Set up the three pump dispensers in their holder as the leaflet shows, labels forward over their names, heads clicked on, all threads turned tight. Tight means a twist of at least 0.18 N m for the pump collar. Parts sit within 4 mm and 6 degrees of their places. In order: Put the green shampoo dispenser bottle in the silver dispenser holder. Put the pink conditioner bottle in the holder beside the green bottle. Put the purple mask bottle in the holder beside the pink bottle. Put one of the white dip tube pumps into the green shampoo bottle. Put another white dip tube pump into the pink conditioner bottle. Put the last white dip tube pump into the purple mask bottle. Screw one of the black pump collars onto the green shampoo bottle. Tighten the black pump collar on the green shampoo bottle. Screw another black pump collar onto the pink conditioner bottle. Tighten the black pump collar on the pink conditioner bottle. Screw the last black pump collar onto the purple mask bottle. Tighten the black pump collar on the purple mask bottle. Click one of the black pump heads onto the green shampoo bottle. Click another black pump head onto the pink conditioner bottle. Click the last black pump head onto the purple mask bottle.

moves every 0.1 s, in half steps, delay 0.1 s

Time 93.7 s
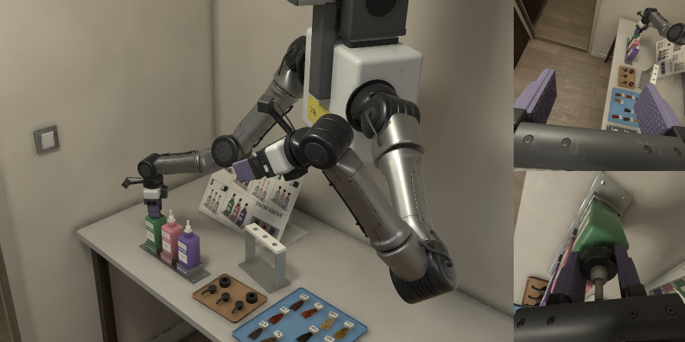C528 R414787718500600501504499600036e483710686 L500633514436551557565497576094e579675485

R500500500500500500510
R500500500500500500509
hold
hold
R500498500498496500500
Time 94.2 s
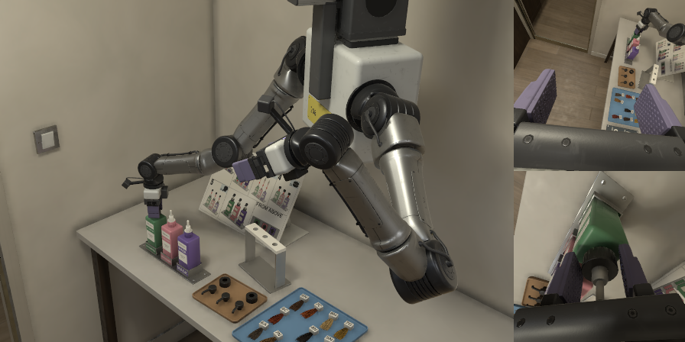C528 R414787718500600501504499600046e483710686 L500633514436551557565497576094e579675485

R500500500500476500500
R500500500500452500500
R500500500500426498500
R500500500500404500500
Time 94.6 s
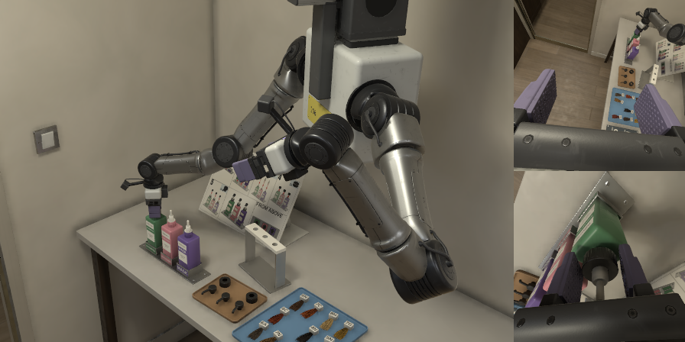C528 R414787718500600500486500599045e484710687 L500633514436551557565497576094e579675485

R500500500500394500500
R502500502500392500500
R500500500500392500500
R500500500500392500500
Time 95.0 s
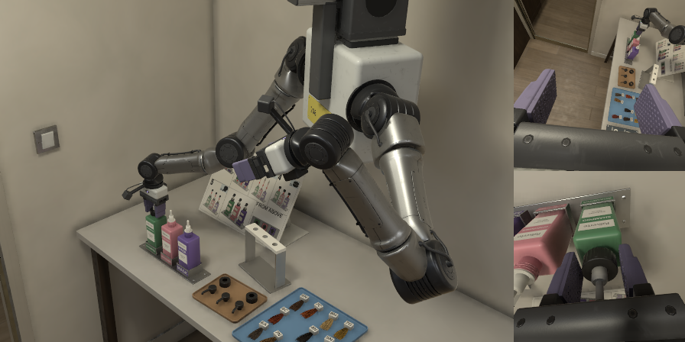C528 R414787718500600500415500552045e486712692 L500633514436551557565497576094e578675484

R500500500498392500500
R500500502498392498500
R500500502500392500500
R498500500500392500500
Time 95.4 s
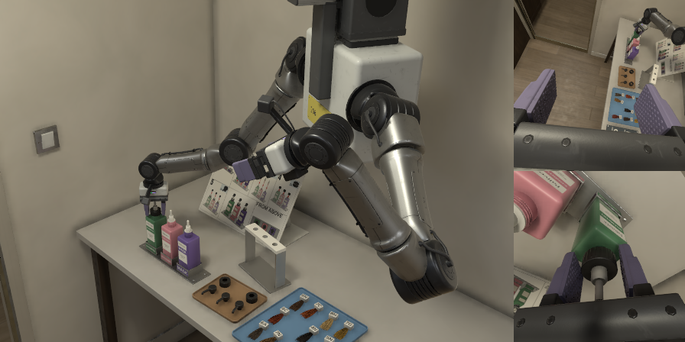C528 R414787718500600500404500473045e488711697 L500633514436551557565497576094e579675485

R502502500500392500500
R500500500500392500500
R500500500500392500500
R498498500500390500500
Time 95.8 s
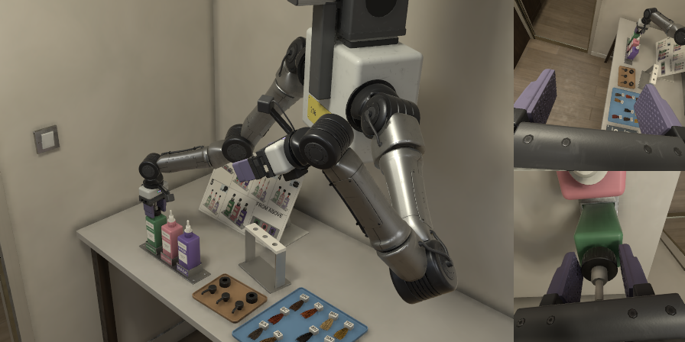C528 R415787718500600500446500416045e489711701 L500633514436551557565497576094e578675484

R500500500500392500500
R500500500498398498500
R500500500498416498500
R500498502500438500500
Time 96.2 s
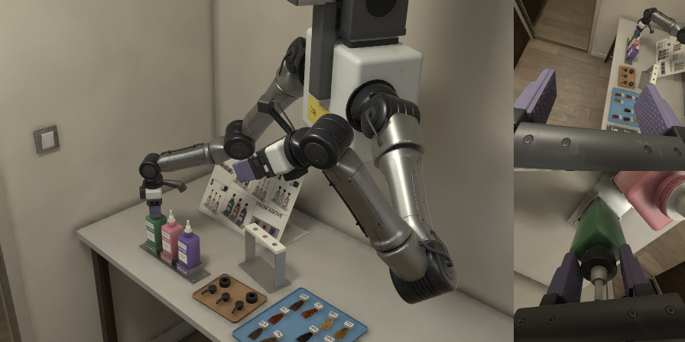C528 R414787718501600500532499405045e488709707 L500633514436551557565497576094e579675485

R502500500500468500500
hold
hold
R500500500
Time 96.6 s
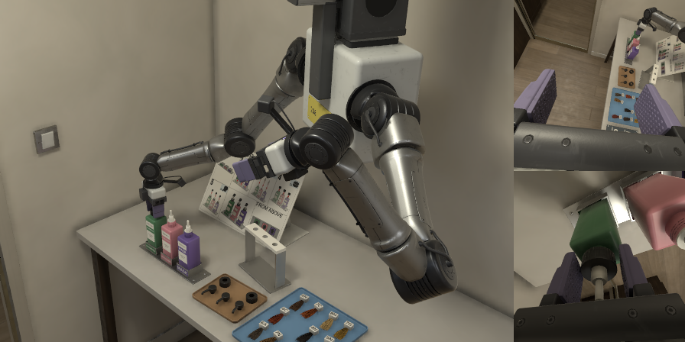C528 R414787718501600500551499414045e489709708 L500633514436551557565497576094e579675485

R500500500500500500488
R500500500
hold
hold
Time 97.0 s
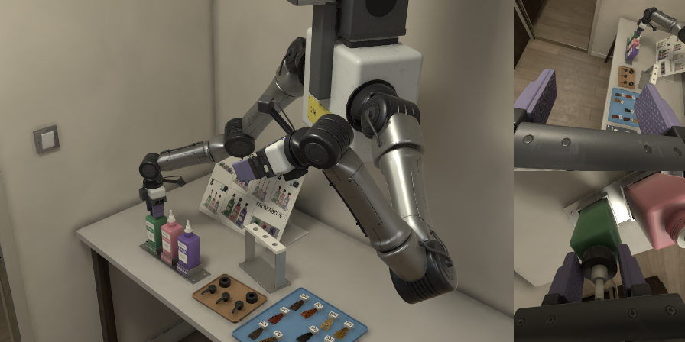C528 R414787718501600500551499414039e489709708 L500633514436551557565497576094e579675485

hold
hold
R500500500500504500495
R500500500500524500500
R500500500500548500500
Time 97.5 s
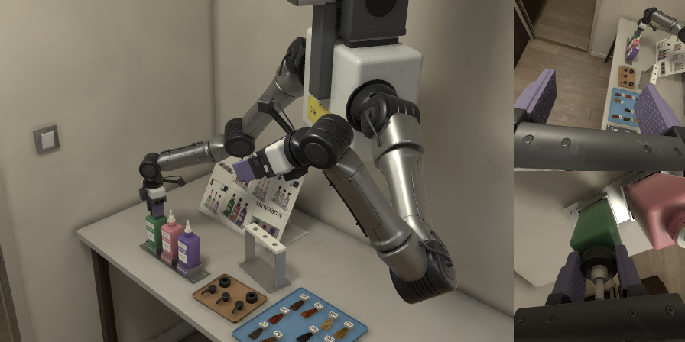C528 R414787718501600500550499413037e489709708 L500633514436551557565497576094e579675485

R500500498500576500500
R500502498500600500500
R500502498500610500500
R500502498500610500500
